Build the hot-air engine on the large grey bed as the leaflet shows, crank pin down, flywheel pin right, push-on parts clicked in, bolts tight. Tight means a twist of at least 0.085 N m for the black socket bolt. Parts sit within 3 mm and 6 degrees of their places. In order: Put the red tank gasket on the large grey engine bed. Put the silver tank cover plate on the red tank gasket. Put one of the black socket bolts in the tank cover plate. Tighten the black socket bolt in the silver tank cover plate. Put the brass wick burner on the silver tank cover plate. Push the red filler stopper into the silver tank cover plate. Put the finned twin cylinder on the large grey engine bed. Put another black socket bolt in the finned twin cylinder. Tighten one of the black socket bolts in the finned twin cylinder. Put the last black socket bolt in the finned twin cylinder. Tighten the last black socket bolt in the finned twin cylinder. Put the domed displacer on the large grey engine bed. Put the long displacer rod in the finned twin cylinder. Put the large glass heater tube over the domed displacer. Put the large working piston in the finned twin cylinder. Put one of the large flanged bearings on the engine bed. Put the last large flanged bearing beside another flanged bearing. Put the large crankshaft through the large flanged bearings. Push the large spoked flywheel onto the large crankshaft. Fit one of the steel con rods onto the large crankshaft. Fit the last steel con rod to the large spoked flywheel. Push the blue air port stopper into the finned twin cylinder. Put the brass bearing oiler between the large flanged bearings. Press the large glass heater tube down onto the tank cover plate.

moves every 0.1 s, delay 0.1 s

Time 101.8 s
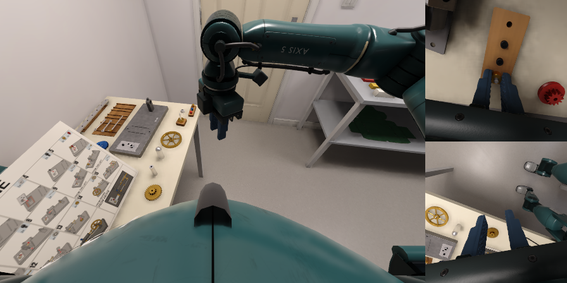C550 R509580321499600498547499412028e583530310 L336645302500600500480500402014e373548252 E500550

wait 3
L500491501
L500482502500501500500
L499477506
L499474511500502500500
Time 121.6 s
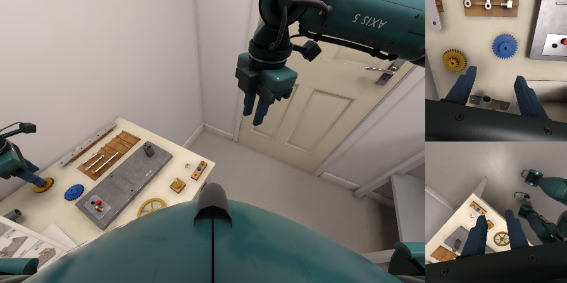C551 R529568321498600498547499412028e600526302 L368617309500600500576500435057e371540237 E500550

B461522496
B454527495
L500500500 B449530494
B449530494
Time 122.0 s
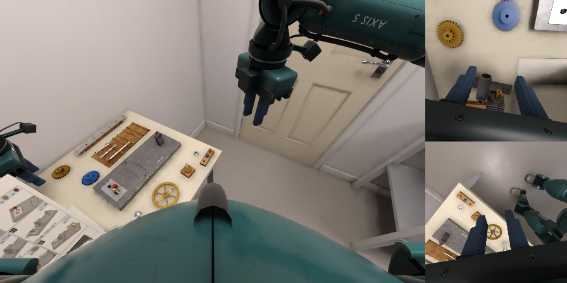C550 R529568321498600498547499412028e602526305 L368617309500600500576500435057e372540239 E500550

B450529494
B455526495
B462522496
B472516497
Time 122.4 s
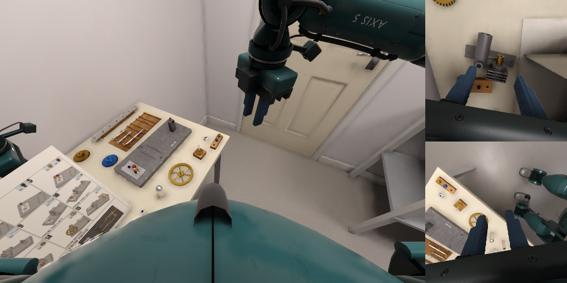C550 R529568321499600499547499412028e602526305 L369617309500600500576500435057e372540239 E500550

B483510498
hold
hold
hold
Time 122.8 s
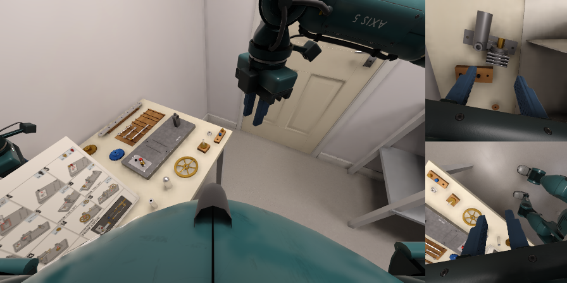C550 R529568321499600499547499412028e601526302 L369617309500600500576500435057e371541237 E500550

hold
hold
hold
hold
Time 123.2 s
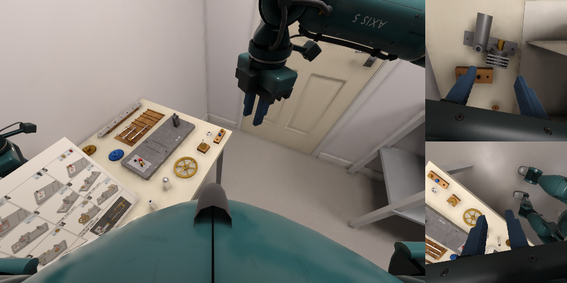C550 R529568321499600498547499412028e600526302 L369617309500600500576500435057e371540237 E500550

L500501500
L500508500
L501516501
L501518501
L501516501
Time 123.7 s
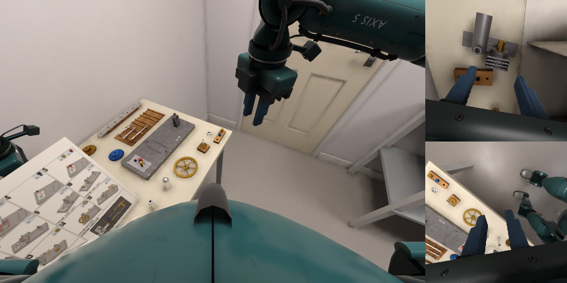C550 R529568321499600498547499412028e600526302 L369621309500600500576500435057e371541238 E500550

L501509501
hold
hold
L500509499
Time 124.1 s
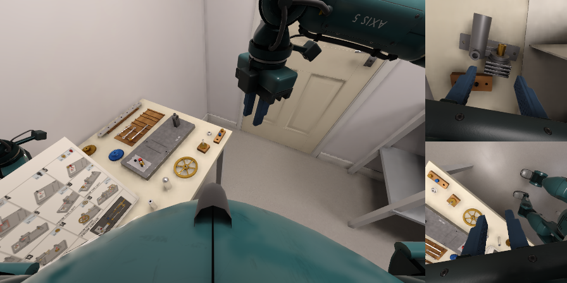C550 R529568321499600498547499412028e600526302 L369625310500600500576500435057e371541240 E500550

L500518497500500501500
L500519497
L500516499
L500514499
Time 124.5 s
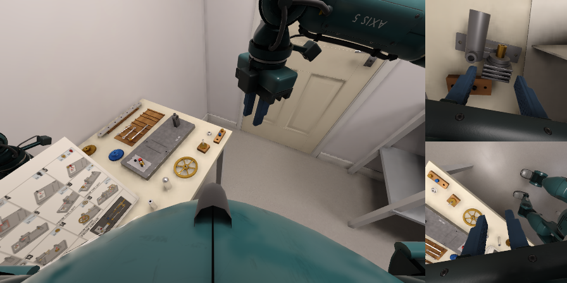C550 R529568321499600498547499412028e600526302 L369631309499600500576500435057e371542242 E500550

L500512500
L500507500
hold
L500500500
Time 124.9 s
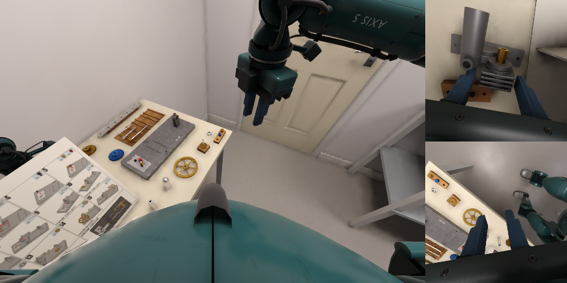C550 R529568321499600498547499412028e600526302 L369636309499600500576500435057e372543244 E500550

hold
L500500500501500500460
L500500500500500500460
L500500500500500500460
L500500500500500500460
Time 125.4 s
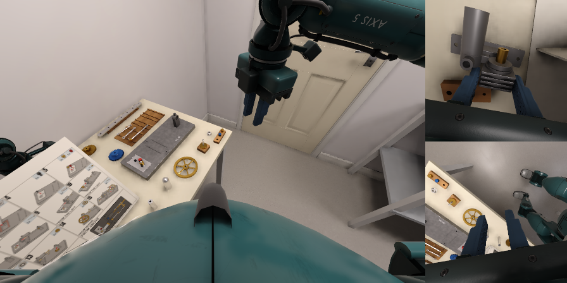C550 R529568321499600498547499412028e600526302 L369636309499600500576500435044e372543244 E500550

L500500500500500500490
L500500500500500500490
L500500500500500500490
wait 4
L500492500
L500483501
L500476503
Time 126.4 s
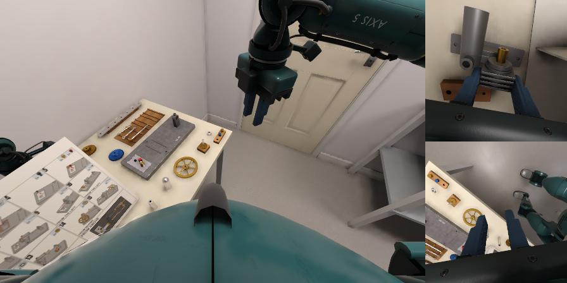C550 R529568321499600498547499412028e601526302 L369636308499600499576500435044e372543243 E500550

L501473504
L501475511
L502478523501499500500
L506478535500498501500
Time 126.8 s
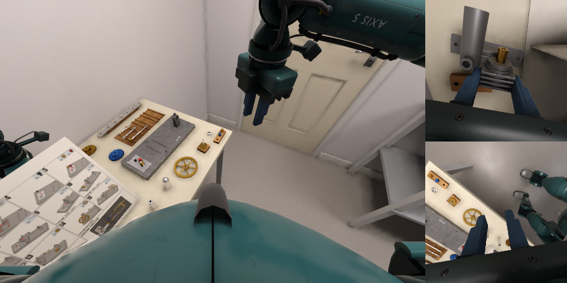C550 R529568321499600498547499412028e601526302 L369626311500600499576500435044e371542242 E500550

L512476544500498501500
L519476549501498501500e510498542
L525478549501497501500e513495544
L531482547500497501500
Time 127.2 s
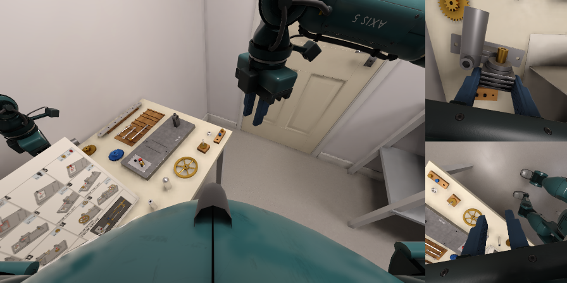C550 R529568321499600498547499412028e601526302 L374617328499600498578500437044e374542257 E500550

L535485544500498501500
L540488540500498501500
L543491537500497501500
L547494534500497501500
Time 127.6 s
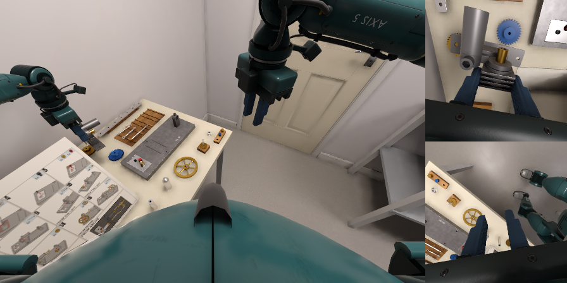C550 R529568321499600498547499412028e601526302 L389611348497600496580500441044e384541277 E500550

L550497529500497502500
L552501523501497502500
L554505517501497501500
L555509509500497501500
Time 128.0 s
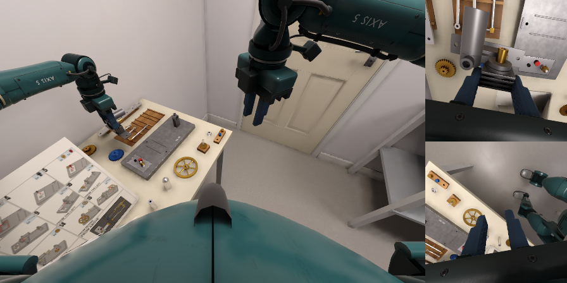C550 R529568321499600498547499412028e600526302 L411611361495600495583501445044e397542292 E500550

L554513501499497501500
L549517490500497501500e514505509
L542518483500497501500e509504506
L529516481e504505503
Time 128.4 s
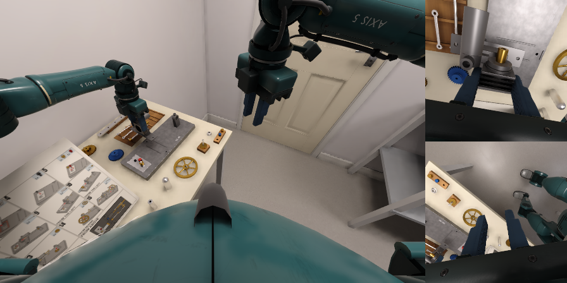C550 R529568321499600498547499412028e600526302 L435618362494600493586502449044e407545300 E500550

L518513485500499500500e500506499
L508511491e499505498
L503509496501499500500e501504501
L501505499e501502501
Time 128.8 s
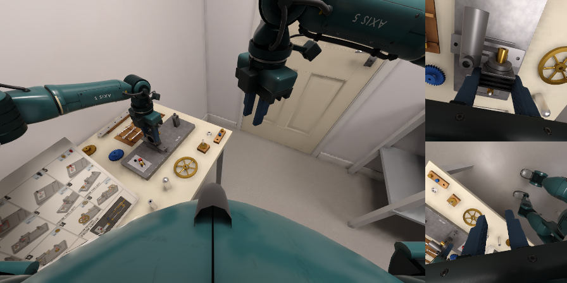C550 R529568321499600498547499412028e600526302 L444626356494600492587502451044e408549300 E500550

Le500500500
hold
hold
L499500499501500501500
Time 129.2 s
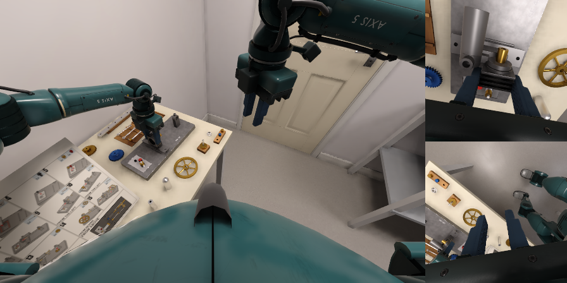C550 R529568321499600498547499412028e600526302 L444628356494600493587502451044e409550300 E500550

L499502498502500501500
L499502498502500501500
L500500499
L502499500
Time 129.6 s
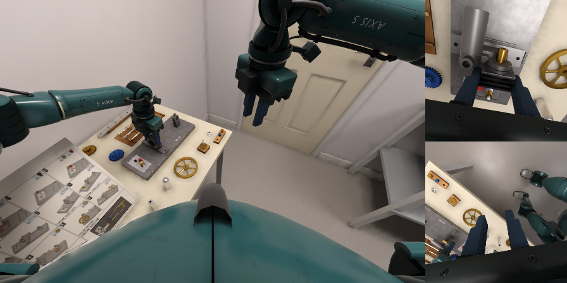C550 R529568321499600498547499412028e601526302 L444629355493600494587503451044e408550300 E500550

L504498501
L502498500502500499500
L500499499504500498500
L499499499504500497500
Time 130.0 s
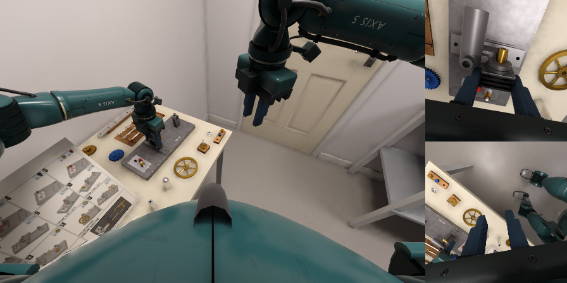C550 R529568321499600498547499412028e600526302 L445630355493600495587503451044e408550300 E500550

L499499499504500496500
L499500499504500497500
L499499499
L499499500
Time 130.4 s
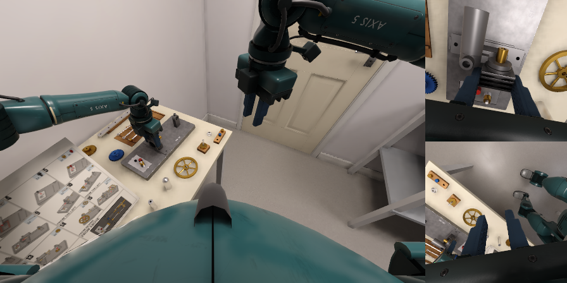C550 R529568321499600498547499412028e601526302 L444631355498600500587501452044e404551297 E500550

L499499500501500500500
hold
L499499500
hold
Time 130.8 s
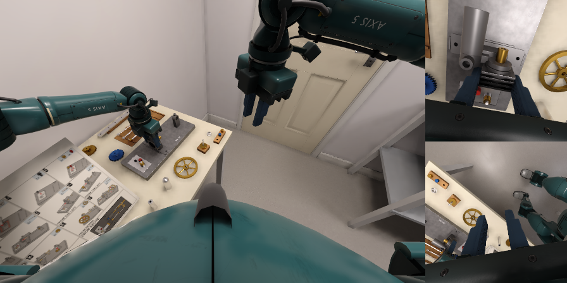C550 R529568321499600498547499412028e600526302 L444631355500600501587501452044e403551296 E500550

hold
L499501500500500501510
L499501500500500501509
hold
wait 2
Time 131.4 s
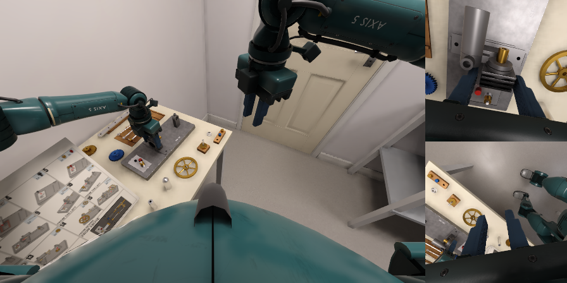C550 R529568321499600498547499412028e600526302 L444631355499600501587501452053e403551297 E500550

hold
L500489500
L499477500500499500500
L493473502500495499500
L482476502500489499500
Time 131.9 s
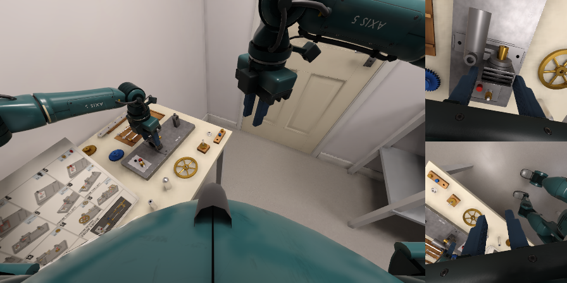C550 R529568321499600498547499412028e600526302 L443626355499600501588502452053e402549296 E500550

L465480500500481499500
L450485496499475499469
L443489490499475499500
L441492484499476499500e473492472
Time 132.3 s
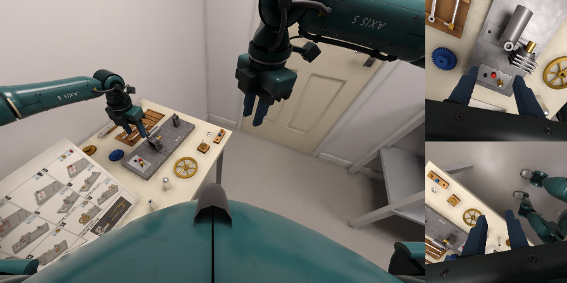C550 R529568321499600498547499412028e600526302 L429617355500600500597500477051e394545290 E500550

L442495480499478499500
L443496477499479500500
L444499474498480500500
L444502471499481500500
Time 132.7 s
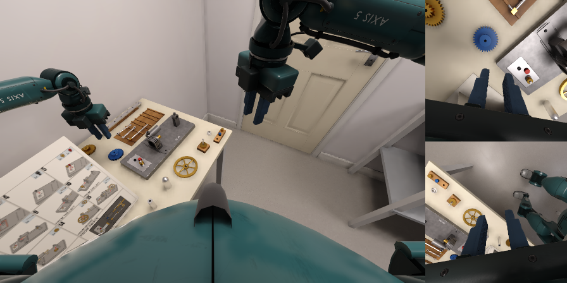C550 R529567321499600498547499412028e600525302 L403613346502600500599498512022e382541275 E500550

L446505470499481500500
L448506469499481499500
L448509466498480499500
L450512464498479500500
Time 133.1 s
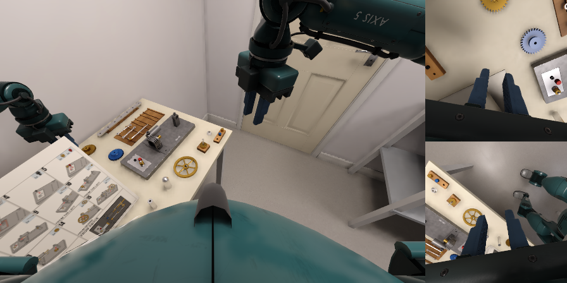C550 R529567321499600498547499412028e600525302 L379615332503600499591497541022e375542260 E500550

L453517463498479500500
L457521462499478500500
L464525461498478500500
L472526464498479500500
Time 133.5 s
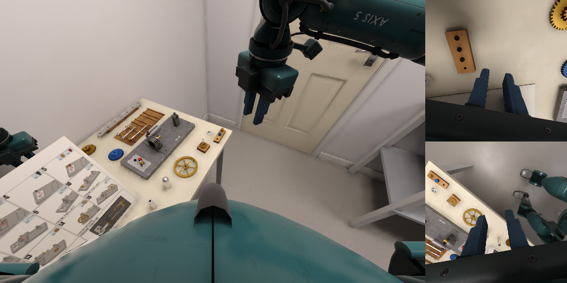C550 R529567321499600498547499412028e600525302 L358623316505600498573498569022e372542248 E500550

L482523473499483500500
L490518481499488500500
L496510490499494500500
hold
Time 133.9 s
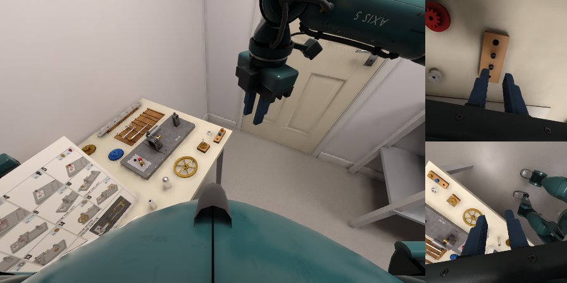C550 R529567321499600498547499412028e600525302 L349633303506600497552499585022e372543243 E500550

hold
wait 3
L501500501
hold
L500500501
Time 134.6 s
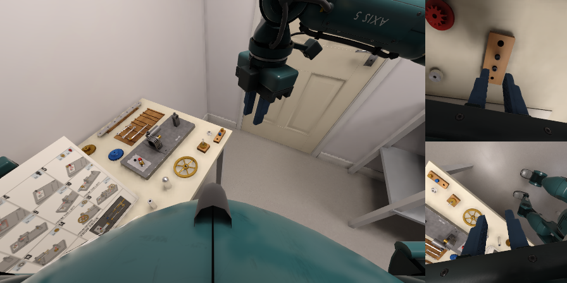C550 R529567321499600498547499412028e600525302 L349633302506600497551500586022e371543243 E500550

hold
hold
L501509499
L502518497500499501500e500501508
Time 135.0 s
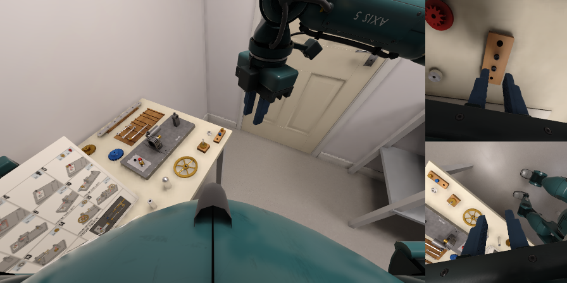C550 R529567321499600498547499412028e600525302 L349634303506600497551500586022e371543243 E500550

L502519497
L501516499
L501515498499500500500
L501512499
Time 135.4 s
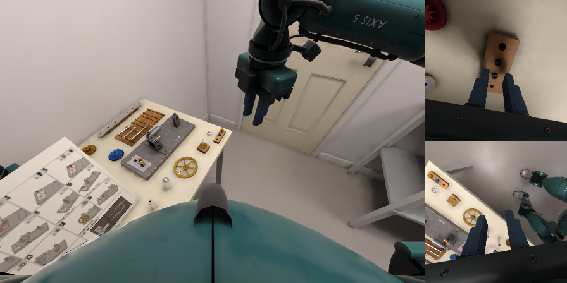C550 R529568321499600498547499412028e600526302 L350643302505600496550500586022e372545247 E500550

L500507500
hold
hold
L500500500500500500478
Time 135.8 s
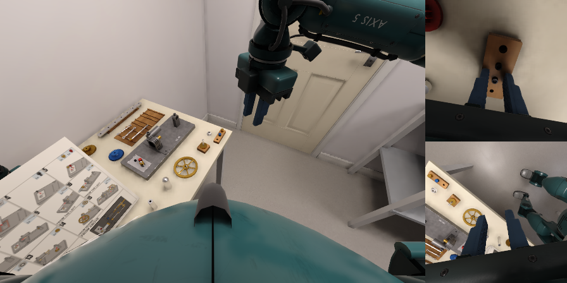C550 R529568321499600498547499412028e600526302 L350645301505600496550501586022e372546249 E500550

hold
hold
hold
hold
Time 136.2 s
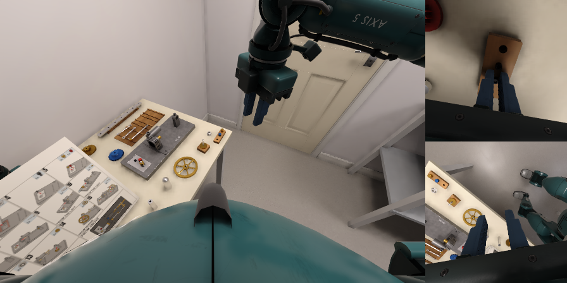C550 R529568321499600498547499412028e600526302 L350645301505600496550501586008e372546249 E500550

hold
L500491500
L500482501
L501476503500502500500
L503473505500505500500
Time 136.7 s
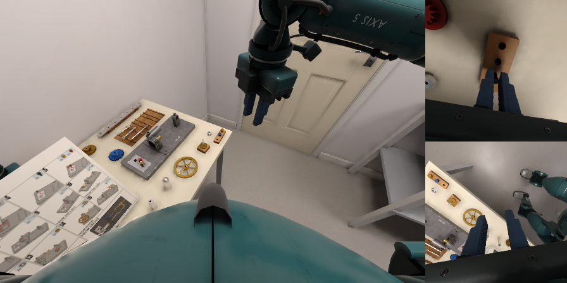C550 R529568321499600498547499412028e600526302 L350640302505600496551501586008e372545246 E500550

L506463510501508500500
L509454515501512500500
L513449519500514500500
L516447521500515500500
